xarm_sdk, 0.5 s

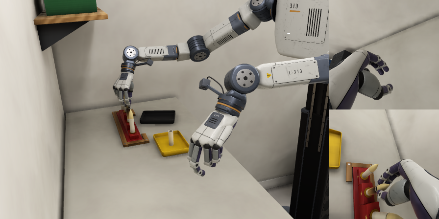R 588 -535 147, 0 0 -100, 82 57 0, 10, tips 15 34 124, 24 58 125, 5 59 125, -10 42 56, -22 42 51. L 772 158 228, 0 0 -100, -100 -5 0, 30, tips 15 -24 125, 24 -69 125, 6 -69 125, -10 -40 66, -22 -39 59. Base. Camera 1229 636 648, -54 -75 -38, -80 60 -5
right.set_servo_cartesian([588.4, -535.2, 147.4, -179.9, 0.1, 124.8])
right.set_gripper_position(88)
right.move_thumb(15.1, 33.7, 124.0)
right.move_index(24.3, 58.4, 125.2)
right.move_middle(5.3, 59.0, 124.7)
right.move_ring(-10.0, 42.4, 55.9)
right.move_little(-22.0, 42.2, 50.6)
left.set_servo_cartesian([771.8, 158.3, 227.7, 180.0, -0.1, -87.0])
left.set_gripper_position(264)
left.move_thumb(14.7, -24.3, 124.6)
left.move_index(23.6, -69.3, 125.5)
left.move_middle(6.1, -69.0, 125.2)
left.move_ring(-9.9, -40.2, 66.0)
left.move_little(-21.7, -39.4, 59.1)
base.move(0.0, 0.0, 0.0)

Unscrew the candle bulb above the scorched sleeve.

right.set_servo_cartesian([589.0, -534.5, 147.3, -180.0, 0.2, 147.0])
right.set_gripper_position(0)
right.move_thumb(16.4, 51.7, 117.8)
right.move_index(22.4, 49.9, 122.3)
right.move_middle(5.4, 52.1, 122.0)
right.move_ring(-10.1, 42.7, 55.9)
right.move_little(-21.3, 41.3, 51.0)
left.set_servo_cartesian([772.3, 158.4, 227.3, 179.9, -0.1, -87.0])
left.set_gripper_position(263)
left.move_thumb(14.8, -24.1, 124.6)
left.move_index(23.6, -69.3, 126.0)
left.move_middle(6.3, -69.4, 125.7)
left.move_ring(-9.9, -39.9, 65.7)
left.move_little(-21.5, -39.4, 59.1)
base.move(0.1, 0.1, 0.0)
